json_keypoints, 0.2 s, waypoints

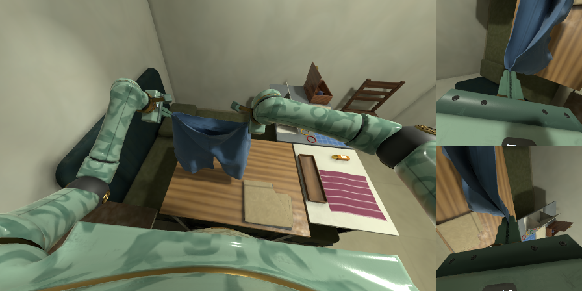R 532 -86 1352, 57 6 -82, 82 -3 57, 3. L 550 265 1355, 56 -19 -81, -82 4 -58, 2. Base. Camera 86 7 1768, 61 6 -79, 9 -100 0
{"right": {"points": [463.5, -93.3, 1449.6, 523.0, -85.8, 1345.1, 541.9, -86.5, 1358.3]}, "left": {"points": [483.0, 287.8, 1451.7, 541.1, 265.5, 1348.5, 559.0, 264.5, 1361.2]}, "base": [0.0, 0.0, 0.000]}

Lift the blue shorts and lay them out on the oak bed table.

{"right": {"points": [462.9, -93.5, 1450.0, 523.9, -86.0, 1346.5, 540.2, -86.5, 1358.0]}, "left": {"points": [482.7, 287.8, 1452.0, 541.2, 265.5, 1349.1, 558.5, 264.6, 1361.3]}, "base": [0.0, -0.1, 0.000]}
